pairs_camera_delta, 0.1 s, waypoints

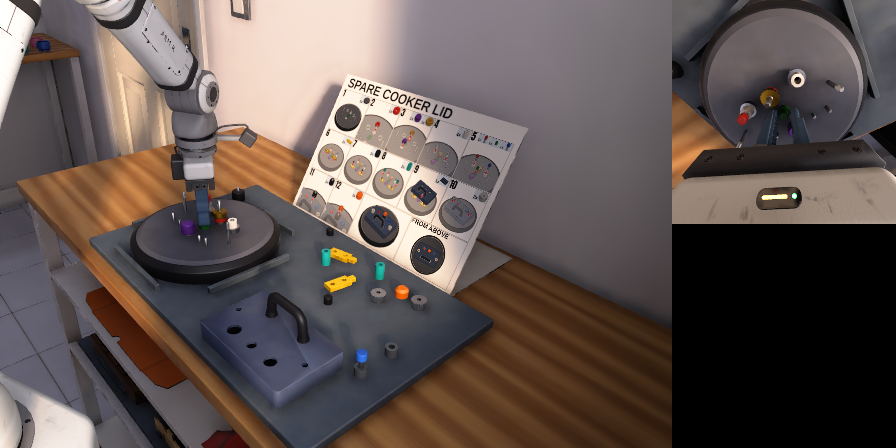R -237 -17 1009, -3 87 49, 23 48 -85, 19. Base. Camera 557, 3 -87 -48

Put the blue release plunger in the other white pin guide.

position x=+11 y=-14 z=-22 | base forward=+0 left=+0 turn_left=+0.0
